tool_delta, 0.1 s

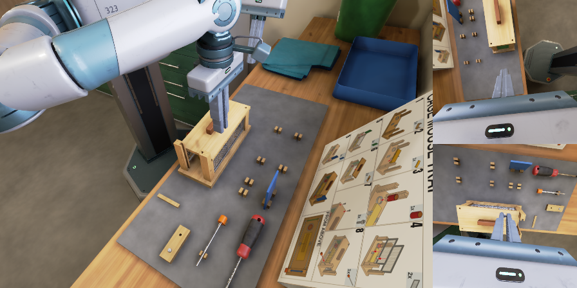R -15 383 397, 0 100 -1, -54 -1 -84, 8. L 84 367 667, -17 94 -29, -86 0 50, 0. Base. Camera 1362, -5 75 66, 100 7 0

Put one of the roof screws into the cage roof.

R493411510501500442492 L500500500 B500500500
